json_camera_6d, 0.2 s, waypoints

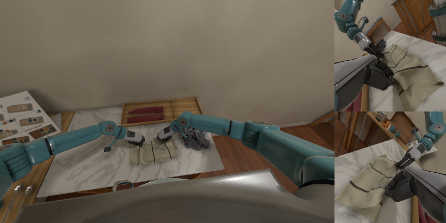R -13 178 679, 0 61 79, -99 10 -7, 0, tips 13 44 123, 19 55 124, 4 53 124. L -172 196 665, 0 61 79, -99 9 -7, 0, tips 14 -43 123, 22 -55 125, 4 -53 123. Base. Camera 1542, 0 -61 -79
{"right": {"position": [-0.013, 0.178, 0.679], "rotation": [0.122, 0.788, -0.604, -0.993, 0.098, -0.072], "gripper": 0.000, "thumb": [0.013, 0.044, 0.123], "index": [0.019, 0.055, 0.124], "middle": [0.004, 0.053, 0.124]}, "left": {"position": [-0.172, 0.196, 0.665], "rotation": [0.113, 0.784, -0.610, -0.994, 0.092, -0.066], "gripper": 0.000, "thumb": [0.014, -0.043, 0.123], "index": [0.022, -0.055, 0.125], "middle": [0.004, -0.053, 0.123]}, "base": [0.000, 0.000, 0.000]}

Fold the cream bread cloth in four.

{"right": {"position": [-0.013, 0.180, 0.691], "rotation": [0.113, 0.788, -0.605, -0.994, 0.092, -0.067], "gripper": 0.000, "thumb": [0.019, 0.071, 0.108], "index": [0.020, 0.034, 0.114], "middle": [0.005, 0.046, 0.120]}, "left": {"position": [-0.173, 0.199, 0.677], "rotation": [0.113, 0.791, -0.601, -0.994, 0.087, -0.072], "gripper": 0.000, "thumb": [0.019, -0.072, 0.107], "index": [0.019, -0.034, 0.115], "middle": [0.005, -0.045, 0.119]}, "base": [0.000, 0.000, 0.000]}
